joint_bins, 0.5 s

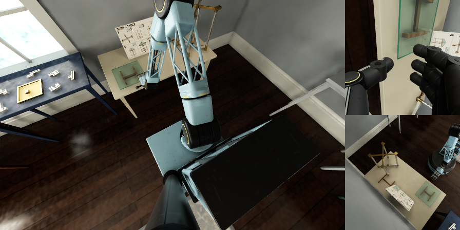R joints 15 51 23 130 14 -52 -23, 730 57 795, 77 1 -63, 63 1 77, 32, tips 0 -29 176, 30 27 178, 0 27 178, -30 27 178. Torso joints 487. Base. Camera -8 174 1615, 36 -20 -91, -48 -88 0

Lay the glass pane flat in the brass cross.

101 166 131 104 139 85 129 54 128 128 128 128 128 128 128 128 128 128 128 128 128 128 128 128
